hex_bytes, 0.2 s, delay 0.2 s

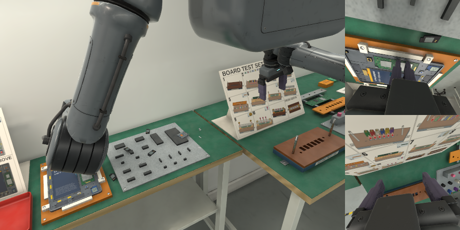R 393 413 881, 18 98 10, 89 -20 42, 94. L -324 557 617, -26 96 -13, 46 0 -89, 11. Base. Camera 587, -3 49 87, 100 6 0

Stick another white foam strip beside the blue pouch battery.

800800800800800800000808800819800800800FF2800800800
